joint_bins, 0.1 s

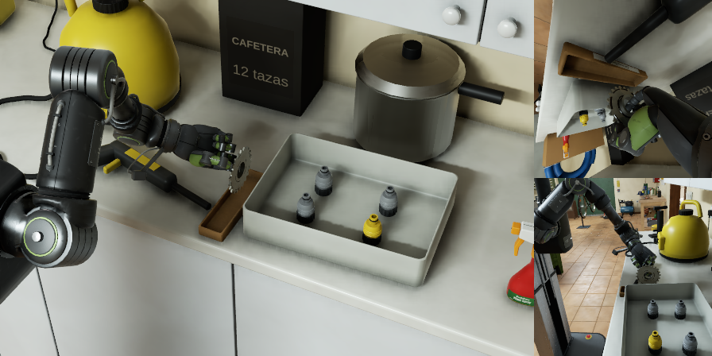R joints 139 -10 12 105 -86 -64 16, 498 -236 114, -1 -100 1, 72 -1 -69, 17, tips 19 28 98, 20 71 98, 6 50 62, -12 47 56, -26 46 51. Torso joints 780. Camera -658 -868 1222, 68 33 -65, 44 -90 0

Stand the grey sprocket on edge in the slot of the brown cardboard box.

127 128 127 129 127 128 130 7 128 128 128 128 128 128 128 128 128 128 128 128 128 128 128 128
